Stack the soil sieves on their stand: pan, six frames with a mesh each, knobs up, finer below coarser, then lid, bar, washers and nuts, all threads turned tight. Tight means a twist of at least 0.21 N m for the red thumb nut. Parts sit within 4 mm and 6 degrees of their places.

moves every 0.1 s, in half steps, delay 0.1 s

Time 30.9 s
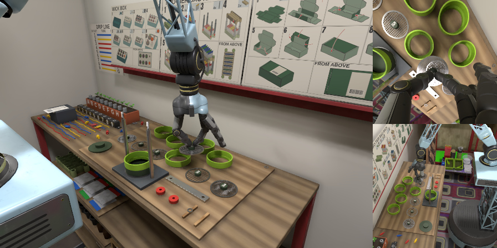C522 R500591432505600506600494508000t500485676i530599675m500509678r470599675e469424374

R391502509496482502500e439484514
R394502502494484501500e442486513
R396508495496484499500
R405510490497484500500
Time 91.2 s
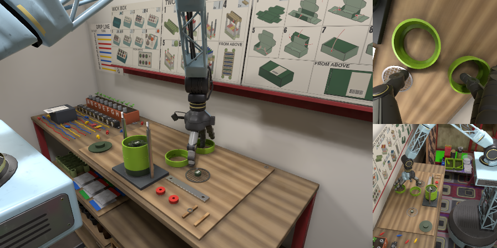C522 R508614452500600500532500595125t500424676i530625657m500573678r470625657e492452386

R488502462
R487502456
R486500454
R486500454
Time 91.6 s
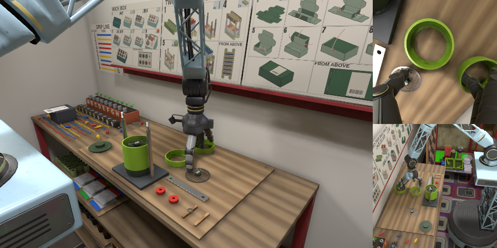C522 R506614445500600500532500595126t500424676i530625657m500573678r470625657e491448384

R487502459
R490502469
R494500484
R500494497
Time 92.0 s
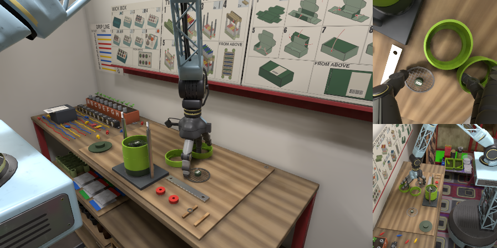C522 R503614436500600500532500595126t500424676i530625657m500573678r470625657e490444382

R502478504
R503462510500496500500
R510458531503486500500
R517468556507476500500
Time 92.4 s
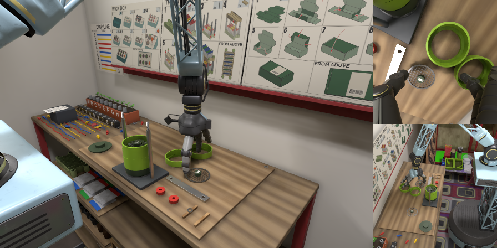C522 R503609437500600500531500595126t500424676i530625657m500573678r470625657e489441379

R523484568508470499500
R522496569508468499500
R519506567507468500500
R521514561507470500500e538540502
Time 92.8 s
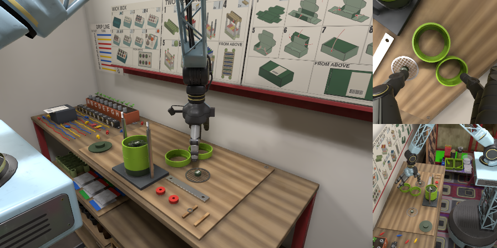C522 R508604450501600506510494599126t500424676i530625657m500573678r470625657e493444378

R520518548507476500500e532534500
R512516535506484499500e520526502
R503510519504492498500e510512500
R501504506503498500500e502498497
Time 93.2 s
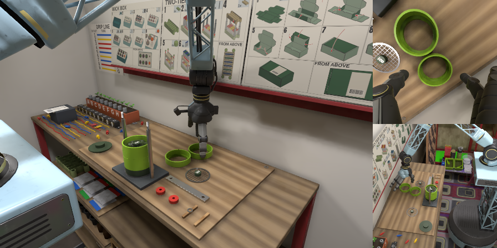C522 R511607461499600509492491599126t500424676i530625657m500573678r470625657e500452379

hold
hold
R500516500t500503500m500499500
R502528501t500506500m500495500
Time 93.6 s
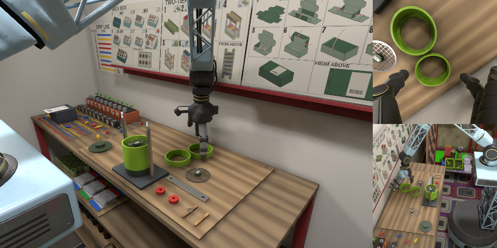C522 R511607462499599510491489599126t500424676i530625657m500573678r470625657e500453379

R500534503t500510500m500492500
R499530502t500511500m500489500
R500522500m500489500
R500514500t500506500m500489500
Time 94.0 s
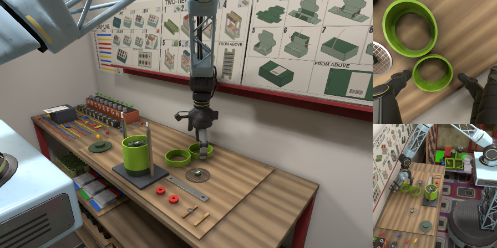C522 R511613463499599510491490599110t500432676i530625657m500566678r470625657e501456382

R500508500t500505500m500495500
Rt500506500m500496500
Rt500497500m500496500
R500500500t500501501i500497503m500488500r500497503
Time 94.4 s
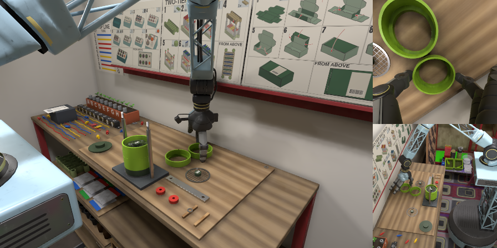C522 R511615463499599510491489599097t500437676i530625657m500558678r470625657e501458382

R500488500t500506501i500493506m500481499r500493506
R501472498500502500500t500510501i500491507r500492506
R506448492500510500500t500517499i500490508m500481498r500492506
R509434484500520500500i500493505m500482498r500492506
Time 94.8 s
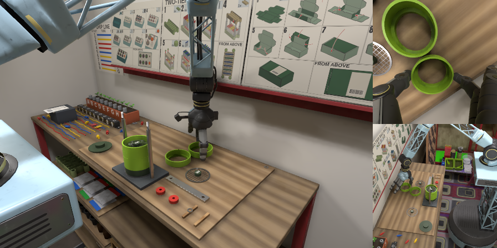C522 R512610462499599510493490599094t500435676i530615666m500553678r470617663e500453380

R507432476500530500500t500514500i500496502m500483499r500492505
R503438471500536500500t500512500i500498502r500492505
R493446471499536502500t500511500i500495503m500483499r500492505
R483450471499536502500i500493504r500492505
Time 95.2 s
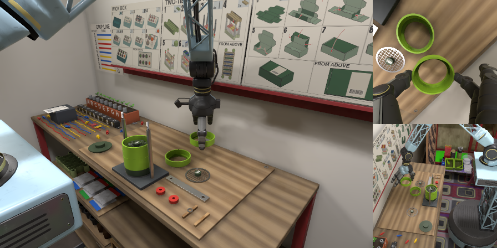C522 R513597458502599511512489599094t500437676i530608669m500554678r470608669e494443375

R466456472499536502500m500484499r500492505
R449460472500536500500t500510500r500493504
R435466471498536499500i500496502
R425470472497538500500
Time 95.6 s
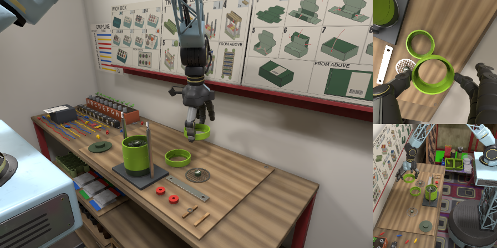C522 R506587451504599511539489591094t500437676i530602673m500554678r470600674e483431372

R422474472499538502500i500496502e428454491
R425476475500536500500i500497501e432458489
R428478474498536499500t500511500i500497501m500483499
R428482474497536500500t500514500i500498501m500480498
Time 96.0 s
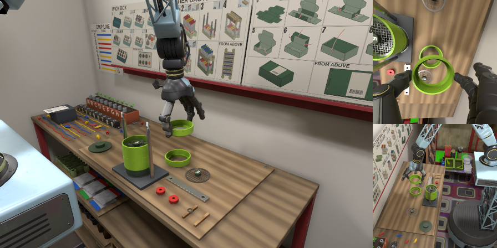C522 R490581445507599509563489576094t500437676i530598675m500554678r470598675e467421371

R426486473499536502500i500498501m500479498
R427490471499536502500t500515500
R425494472499534502500
R426498470500534500500
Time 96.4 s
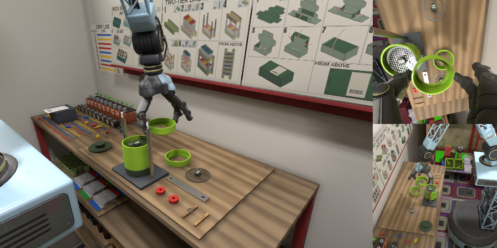C522 R474577439509599507582489556094t500437676i530595676m500554678r470598676e452415370

R431502469498532499500
R439502469497528500500
R453502477499522502500
R467504482500516500500
